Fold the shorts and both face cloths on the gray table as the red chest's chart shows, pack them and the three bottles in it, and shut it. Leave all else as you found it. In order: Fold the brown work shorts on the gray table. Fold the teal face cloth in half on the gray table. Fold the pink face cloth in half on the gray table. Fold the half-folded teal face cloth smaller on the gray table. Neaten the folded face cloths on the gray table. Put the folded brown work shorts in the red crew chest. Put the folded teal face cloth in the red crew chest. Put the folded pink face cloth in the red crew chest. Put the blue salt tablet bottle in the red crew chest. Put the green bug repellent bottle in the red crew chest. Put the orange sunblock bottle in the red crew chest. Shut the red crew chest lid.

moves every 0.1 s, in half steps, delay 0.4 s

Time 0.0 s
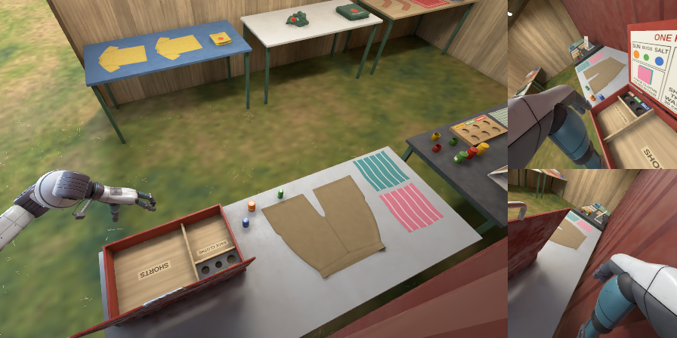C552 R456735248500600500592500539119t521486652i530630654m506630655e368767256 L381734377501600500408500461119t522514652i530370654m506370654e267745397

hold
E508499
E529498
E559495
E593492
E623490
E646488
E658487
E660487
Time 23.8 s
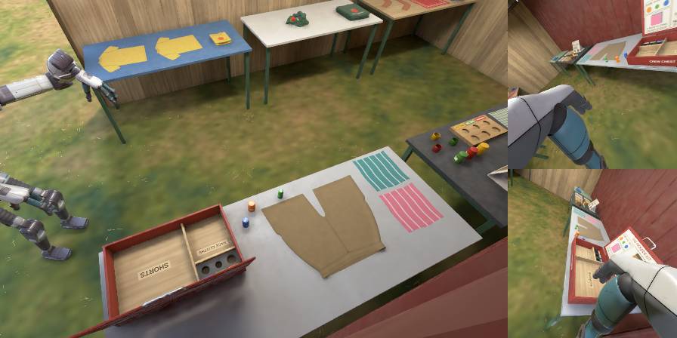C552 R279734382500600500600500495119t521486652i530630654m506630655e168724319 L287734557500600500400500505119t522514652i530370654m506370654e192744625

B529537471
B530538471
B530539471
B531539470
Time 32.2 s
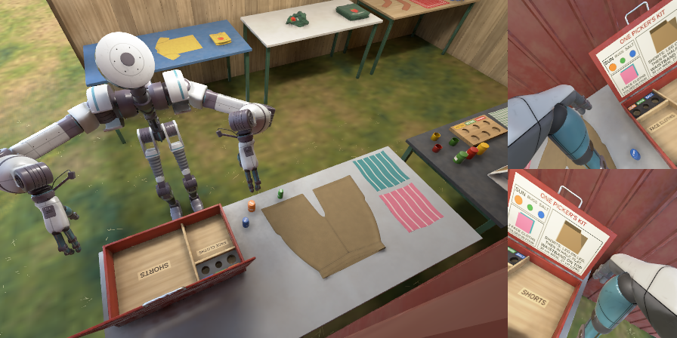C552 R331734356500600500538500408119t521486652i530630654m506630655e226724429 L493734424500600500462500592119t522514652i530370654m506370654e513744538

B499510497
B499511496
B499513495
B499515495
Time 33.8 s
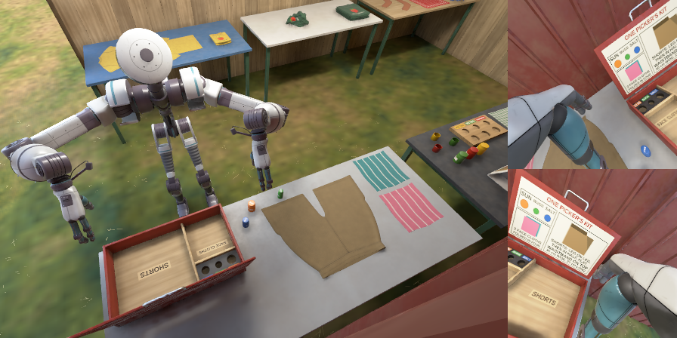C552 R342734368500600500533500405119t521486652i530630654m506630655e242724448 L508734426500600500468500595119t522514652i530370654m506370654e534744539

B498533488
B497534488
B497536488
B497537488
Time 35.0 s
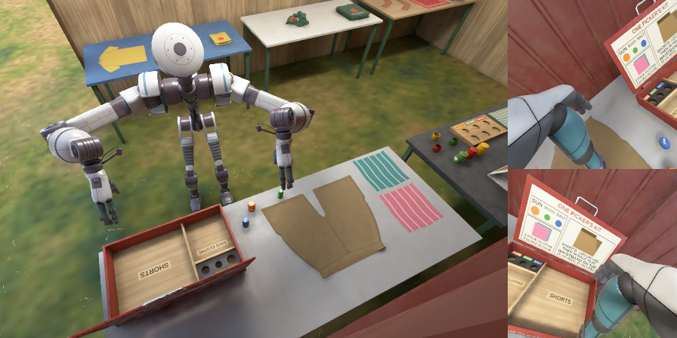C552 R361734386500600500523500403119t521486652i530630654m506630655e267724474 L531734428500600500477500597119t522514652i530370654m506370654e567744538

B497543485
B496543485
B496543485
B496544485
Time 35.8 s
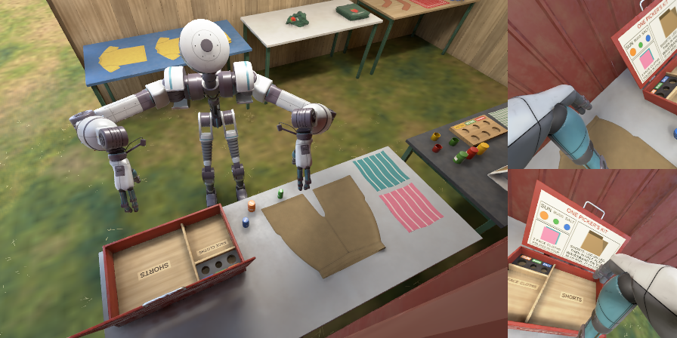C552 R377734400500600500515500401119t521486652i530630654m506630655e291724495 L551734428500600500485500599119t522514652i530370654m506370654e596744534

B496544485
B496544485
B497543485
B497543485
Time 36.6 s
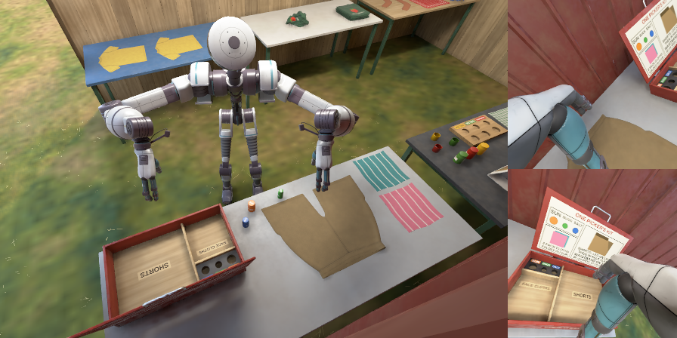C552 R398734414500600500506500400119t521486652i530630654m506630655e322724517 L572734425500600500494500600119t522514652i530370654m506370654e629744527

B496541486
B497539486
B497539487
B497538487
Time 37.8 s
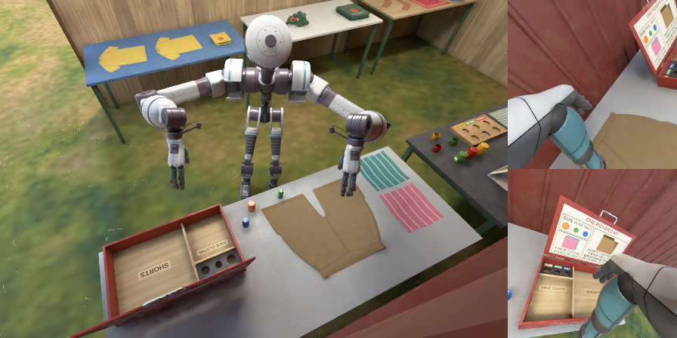C552 R423734428500600500495500400119t521486652i530630654m506630655e358724538 L598734420500600500505500600119t522514652i530370654m506370654e664744515

B498528491
B498527491
B498525491
B498523492
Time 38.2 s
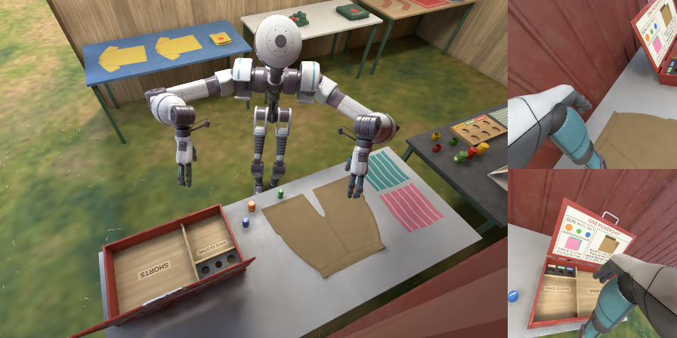C552 R431734431500600500492500400119t521486652i530630654m506630655e369724544 L605734418500600500508500600119t522514652i530370654m506370654e674744511

B498522493
B498520493
B498519493
B498517494
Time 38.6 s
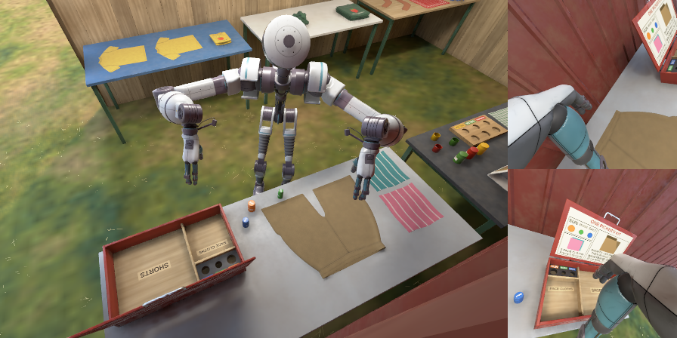C552 R438734434500600500489500401119t521486652i530630654m506630655e381724549 L612734416500600500511500599119t522514652i530370654m506370654e684744507

B499516495
B499514495
B499512496
B499510496
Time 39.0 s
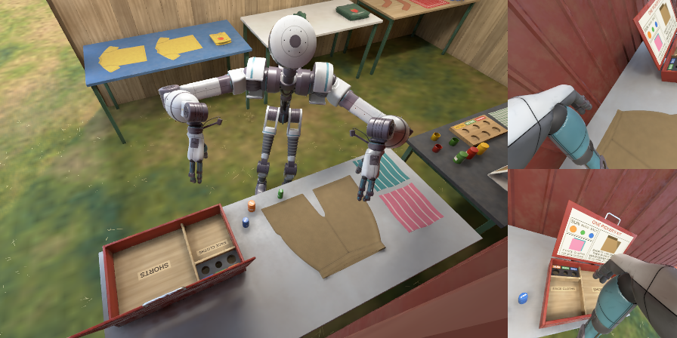C552 R442734436500600500487500401119t521486652i530630654m506630655e387724552 L616734415500600500513500599119t522514652i530370654m506370654e690744504

B499509497
B499507497
B499506498
hold
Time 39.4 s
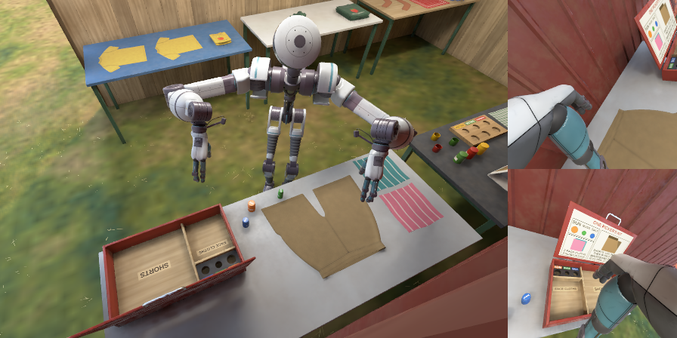C552 R445734437500600500486500401119t521486652i530630654m506630655e391724553 L619734414500600500514500599119t522514652i530370654m506370654e693744502

hold
hold
hold
hold
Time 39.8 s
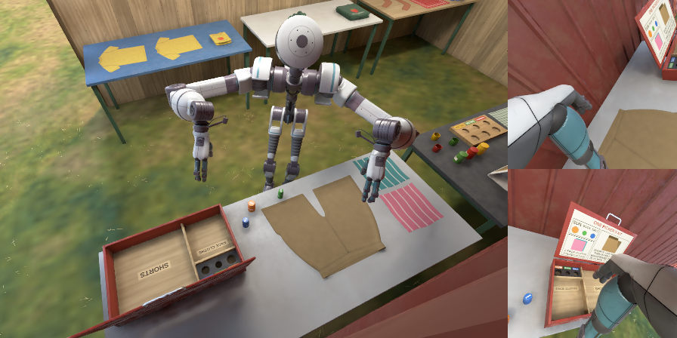C552 R447734438500600500485500401119t521486652i530630654m506630655e394724555 L620734413500600500515500599119t522514652i530370654m506370654e696744501

hold
R504500501500498500500 L501502498
R513502499500490500500t500501500i500499500 L496504491500504500500t500499500i500501500
R523504500500480500500t500506502i500496501m500498500 L491510481500508500500t500494502i500504501m500502500
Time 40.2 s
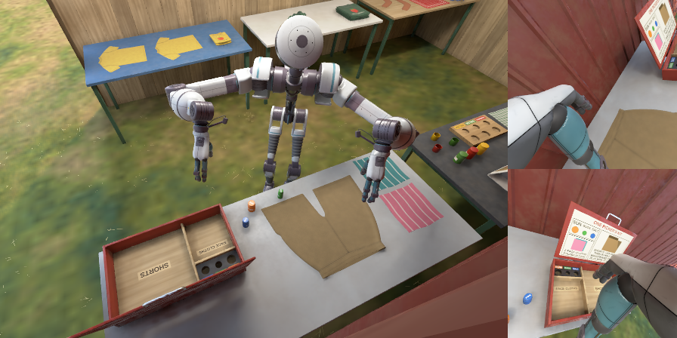C552 R446734438500600500485500401119t521486652i530630654m506630655e394724555 L620734413500600500515500599119t522514652i530370654m506370654e696745501

R534508499500474500500t500501500i500499500m500499500 L485512473500510500500t500499500i500501500m500501500
R538510498500472500500t500502501i500498501m500495500 L483516470500512500500t500497501i500502501m500505500
R540510499500472500500t500503500i500496500m500495500 L484516469500512500500t500497500i500504500m500505500
R544510500501470498500t500505501i500494501m500495500 L484518467500512500500t500495501i500506501m500505500
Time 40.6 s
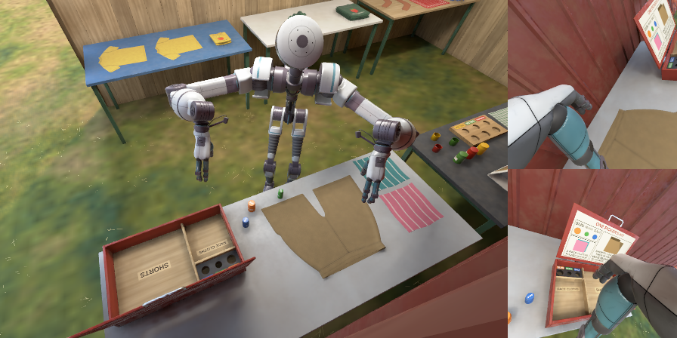C552 R449734438500600500492500400119t521488652i530628654m506630654e394725554 L619735411500600500517500598119t522512652i530372654m506370654e695745500

R548512501501468498500t500505500m500495500 L482518466500512500500t500495500m500505500
R548514501501468498500t500507501i500497500m500497500 L481520464498512499500t500493501i500503500m500503500
R548516501500468500500t500517502i500490501m500494500 L480524461498514499500t500483502i500510501m500506500
R550516499501466498500t500501500i500499500m500498500e510506480 L480526459500514500500t500499500i500501500m500502500
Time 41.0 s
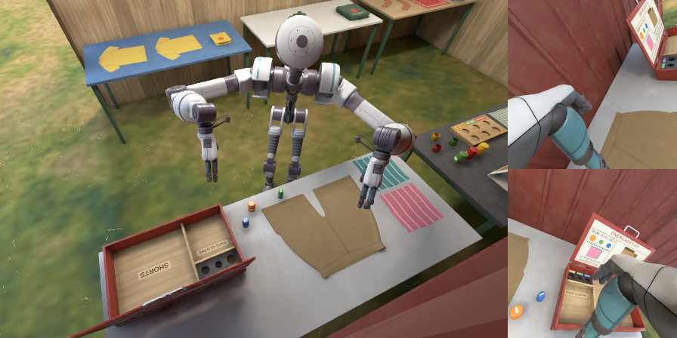C552 R457736438499600500512500401111t522493653i530623655m506625654e395726552 L616738405500600500526500597110t522507653i530377655m506376654e691747497

R554520498501464498500t500500499i500498499m500495500e510506478 L480528459499514502500t500500499i500502499m500505500
R556522499501464498500t500499499i500500499m500498500 L478528459499514502500t500502499i500500499m500502500
R556526501500464500500t500514501i500491501m500494500 L478532459498514499500t500487501i500510501m500506500
R556526501500464500500t500500499i500500499m500498500 L479530457498514499500t500501500i501500500m500502500
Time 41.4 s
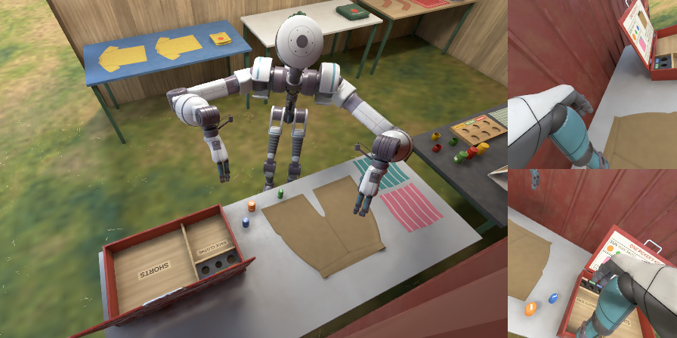C552 R467739438500600500535500406093t522504655i530616656m506619654e397728549 L612742397500600500535500594092t522495655i530384656m506381654e686749493

R556530501501462498500t500500499i500498500m500495500 L479534457498514499500t500500499i500502500m500505500
R558532500501462498500t500498499i500499499m500495500 L479538457500516500500t500503499i500501499m500505500
R556536499501462498500t500502500i500495500m500495500 L479540457500516500500
R556538499502462501500t500508500i500494500m500498500 L479540457499514502500t500497500i500504500m500505500
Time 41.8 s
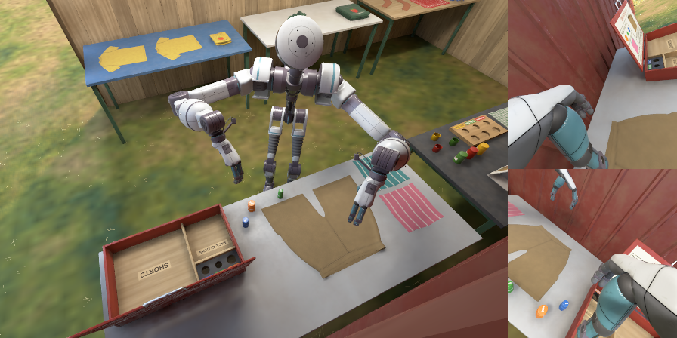C552 R477743438499600500555500417086t522508654i530612655m506615654e399730545 L608748390500600500543500590086t522493655i530388655m506385654e682751490

R552542500502462501500t501519500i500488501m500495500e524520465 L479542457498514501500t500497500i500504500m500504500e471506484
R554544500501462498500t500501500i500498500m500497500e524522467 L478544459498516499500t500497500i500505500m500505500
R549548501501462498500t500499500i500498500m500495500 L480546459498516499500t500497500i500504500
R548552501500462500500t499500500i500499500m500498500 L479550463500514500500t500497500i500505500m500504500
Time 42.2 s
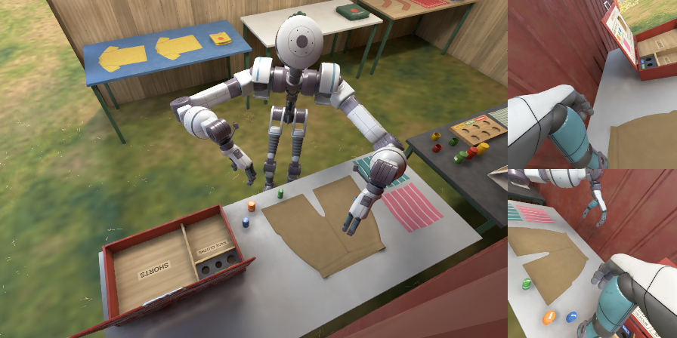C552 R489750438500600500576500435084t522506653i530610654m506610654e402735538 L604755381500600501553500585086t522496654i530390655m506390654e675753486

R546554500500462500500t499500500i500499500 L482550462500514500500t500496500i500504500m500503500
R544554500501462498500t500503500i500496500m500497500 L483552464498514499500i500505500m500504500
R540556499501462498500t500502500i500496500m500495500 L484554467498514499500t499496500m500504500
R537558500500464500500t500504500i500496500m500495500 L484554469498514499500t500495500i500504500m500505500
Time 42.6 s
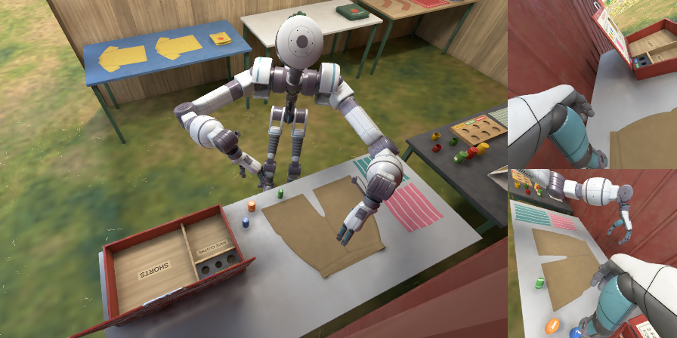C552 R500761438500600500592500461072t522513653i530604655m506605654e409741529 L599766371500600500563500578076t522492654i530395655m506396654e667755481

R533560501502464501500t500504500i500496500m500495500e533524472 L485554471499516502500t500496500i500504500
R531562500502464501500m500499500 L487554473500514500500t500495500i500505500m500504500
R527560499500466500500t501514498i500490499m500495499 L488554476500514500500m500503500
R525564501500466500500t500501500i500497500m500497500 L487558478498514499500t500496500i500504500m500504500
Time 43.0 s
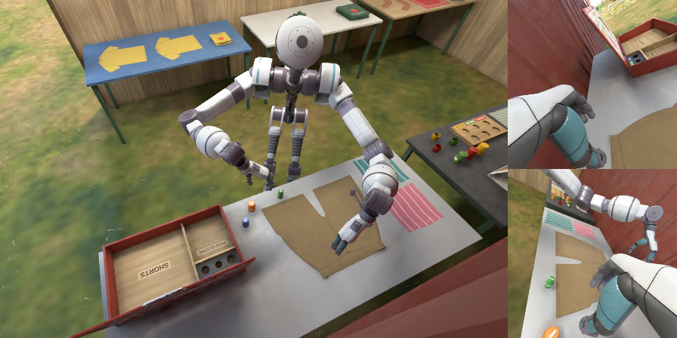C552 R508771438500600500599500483065t521516654i530600655m506602655e414746524 L596775365500600500569500572068t521488654i530400655m506400655e661757479

R521562500500466500500t500502500i500496500m500495500 L489556480498514499500t500496500i500503500m500504500
R516560500500468500500t499500500i500498500m500496500 L492554483498512499500t500496500i500504500m500505500
R516560500500470500500t500503500i500497500m500495500e528520481 L492554485500512500500t500495500i500504500
R515556500500470500500t500504500i500496500m500495500 L495554488500512500500t500495500i500504500m500504500
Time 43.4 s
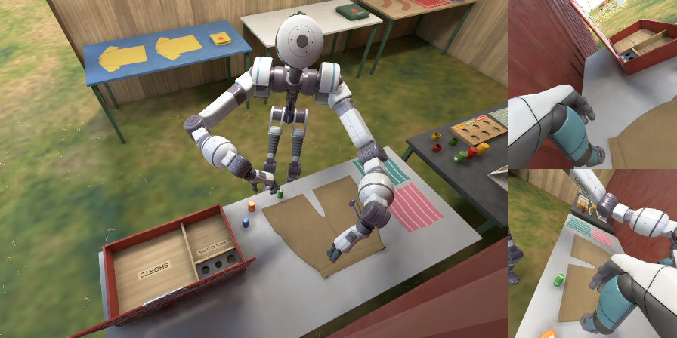C552 R515785438500600500599500511048t522526653i530592654m506596654e423754517 L593788359500600500578500563057t522482654i530406655m506405654e652759476

R510556501499472502500t500499500i500499500m500499500 L492550490500510500500t500495500
R508556500499474502500t500507499i500494499m500498500 L496552491500510500500t500499500m499500500
R508554500500476500500t499500500i500499500 L496548493500510500500t500493499i500505499m500502499
R506550500500482500500t500502500i500498500m500499500 L498546493498508499500t500498500i500501500m499500500
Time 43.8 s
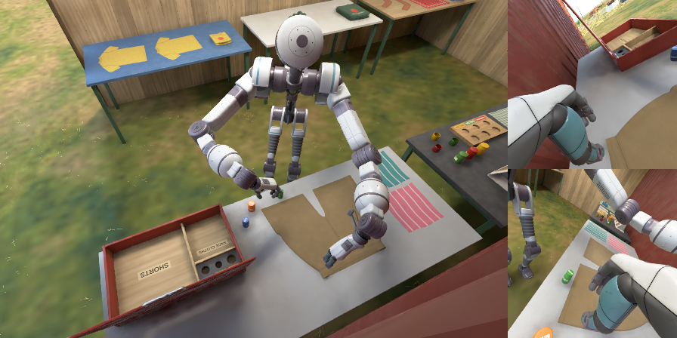C552 R518796438501600500595499531046t521525653i530590655m506592654e427758514 L591798356500600500582500557048t522478654i530410655m506410654e647761474

R504546501500490500500t501507499i500495499m500497499 L497544495t500497500i500501500m500501500
R502544501t500501500i501500500m499500500 L499544498t500501500i500498500
R504542501t500499500i500503500m500499500e504512501 L499540498
R502540501 L501538498
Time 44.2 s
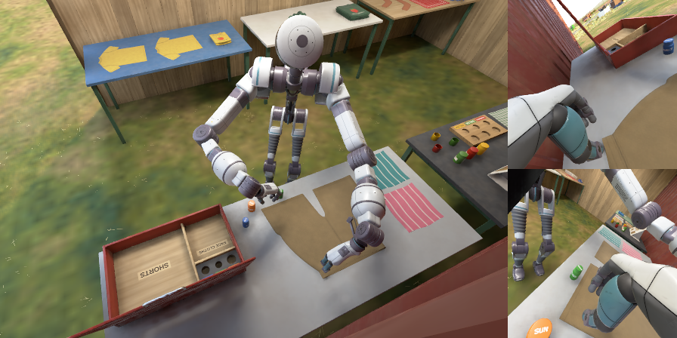C552 R520807438501600500588500548040t521528653i530587654m506589654e433762511 L590808354500600500586500551040t522473653i530414654m506412654e640762473

R500536500 L498532499m500499500
R500532500 L500528500
R502518501 L500518500
L500506500
